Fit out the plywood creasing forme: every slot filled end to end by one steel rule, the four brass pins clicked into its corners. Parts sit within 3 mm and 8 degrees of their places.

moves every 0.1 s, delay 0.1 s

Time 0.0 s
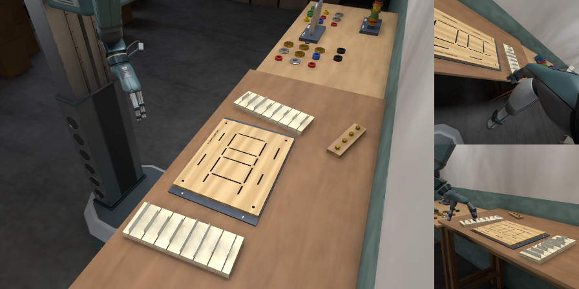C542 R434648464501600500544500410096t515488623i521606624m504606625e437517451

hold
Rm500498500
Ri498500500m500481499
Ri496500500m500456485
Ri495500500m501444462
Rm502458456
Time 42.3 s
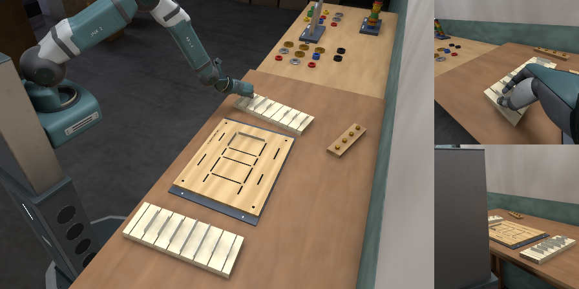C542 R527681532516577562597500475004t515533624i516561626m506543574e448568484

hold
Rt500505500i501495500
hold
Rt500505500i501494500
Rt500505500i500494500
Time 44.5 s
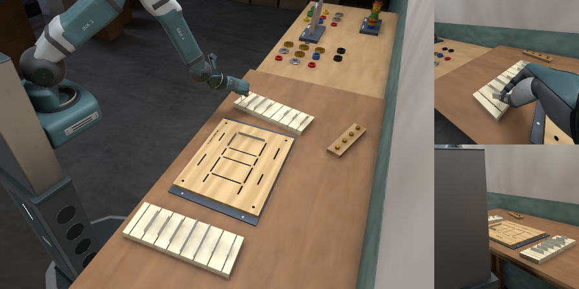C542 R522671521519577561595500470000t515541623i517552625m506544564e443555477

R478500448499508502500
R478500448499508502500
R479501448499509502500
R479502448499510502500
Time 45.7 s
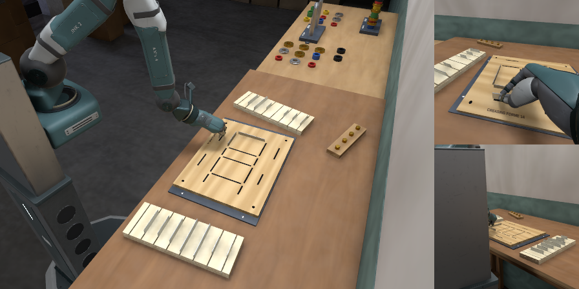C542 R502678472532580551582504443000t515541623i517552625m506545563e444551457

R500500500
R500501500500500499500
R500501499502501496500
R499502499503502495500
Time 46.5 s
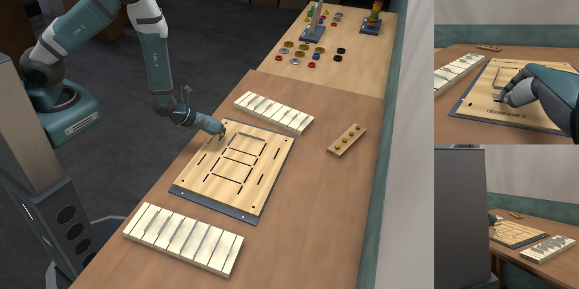C542 R502679471539575553581500441000t515541623i517552625m506545563e447554457

R501504500
R500503500
R499502499
R499503499
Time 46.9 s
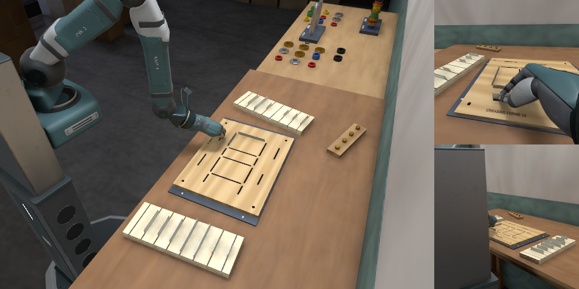C542 R502680471540575553581499441000t516541624i517552625m506545563e448556457

R499504499
R500504500
R501504500
hold
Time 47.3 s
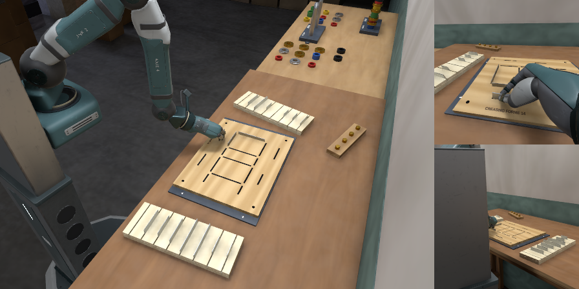C542 R502682471540575553580499441000t516541624i517552625m506545563e449557457

R500501500
hold
hold
Rt501505499i500494498
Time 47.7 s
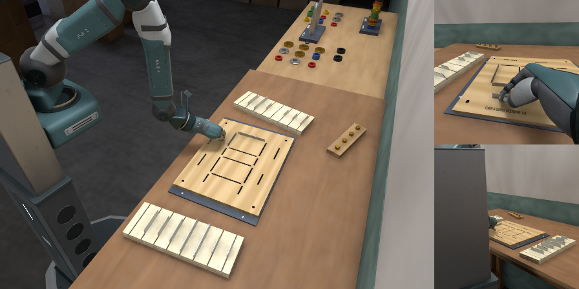C542 R502683471540575553581499441000t516541624i517552625m506545563e450558457

R500499500t500499500i500499500
Rt500498500i500502500
Rt500496500i500504500
Rt500495500i499507499m500500502
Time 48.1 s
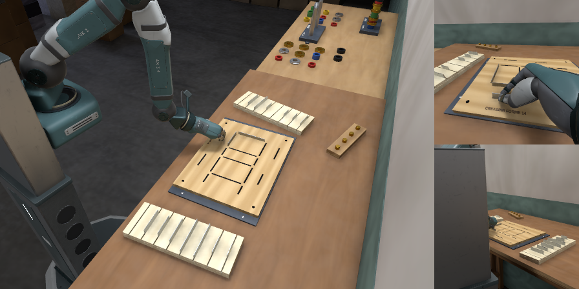C542 R502682471540575553581499441000t515539624i517553626m506545563e450558457

Rt500494500i499507499m500497504
Rt500497500i499505500m500499507
R500498500m500500504
R500489500m500500503
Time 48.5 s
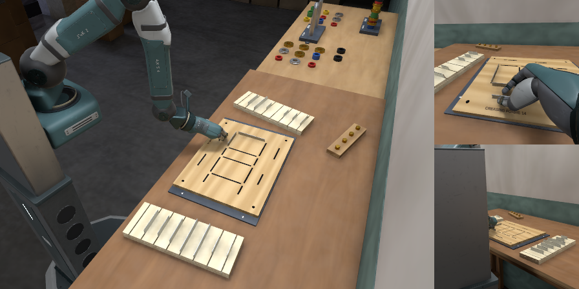C542 R502682471540575553581499441003t515533624i516560625m507543567e450558457

R502479502i500499500m500500502
R512474511499497501500i500499500m500500502
R524476522497494502500m500500502
R534484531496491502500m500500502
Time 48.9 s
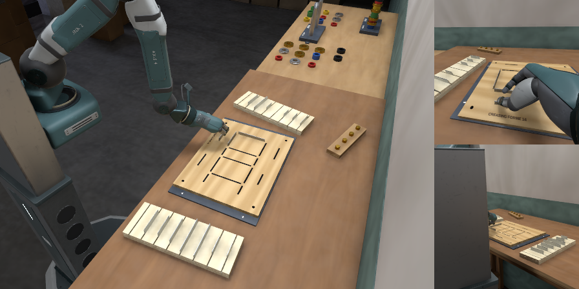C542 R504675472539575553581499442003t515533624i516561625m507543570e444551458

R539492535496490502500m500500502
R541497537496491502500m500500502
R541499538495491502500m500500502
R540499538495491502500m500501502
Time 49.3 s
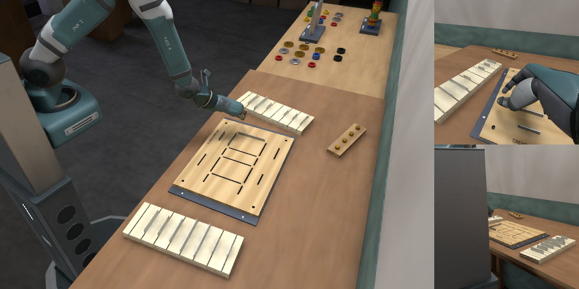C542 R519671487529580553588499453003t515533624i516561625m507543573e443550463

R540500537495491502500
R540500537495492501500
R539501536496492501500
R535504532496493501500
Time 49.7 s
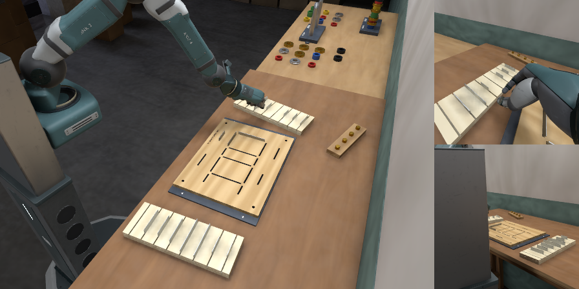C542 R536671503520584550594499466004t515533624i516560625m507544574e448558470

R529507526497494500500
R519511516498497500500
R511513509499498500500
R504509504
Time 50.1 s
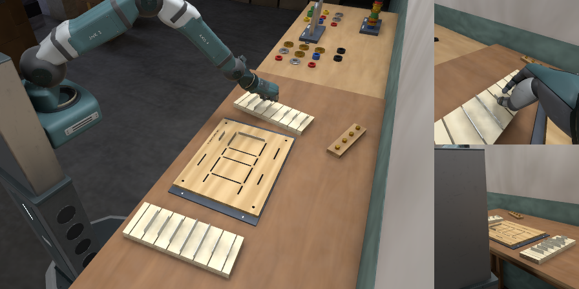C542 R548674514514587547596499474004t515533624i516560625m507544575e452568475

hold
hold
hold
R501506499
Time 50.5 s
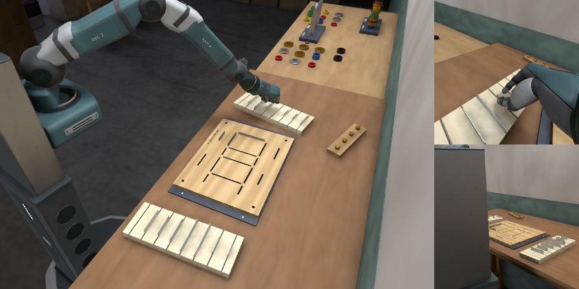C542 R549676515514587547597498475004t515533624i516560625m507544575e454571475

R501511499
R501512500
R500510500
hold
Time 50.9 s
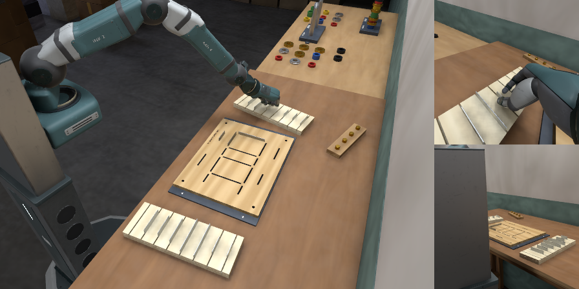C542 R550679515514587547597498474004t515533624i516560625m507544575e455574476

hold
hold
Rt500503500i500496500
hold
Rt500503500i500495500
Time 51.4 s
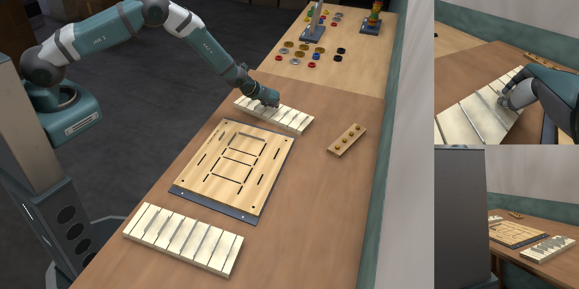C542 R550681515514587547597498474003t515534624i516560625m507544575e455574476

Rt500503500i501495500
Rt500503500i501495500
Rt500503501i501495500
Rt500499500i500498499
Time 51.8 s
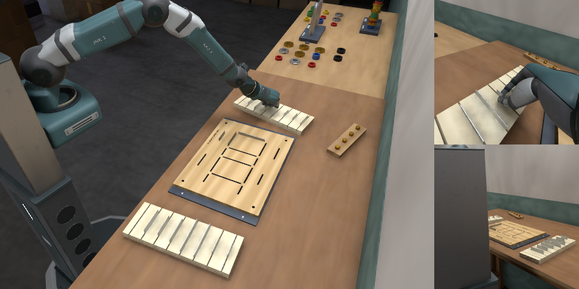C542 R550681515514587547597498474000t515537624i516554626m507544575e455574476

R500501500t500504498i500494497m500500499
Rt501509496i502491496m500500497
Rt501512496i502490496
Rm500500497
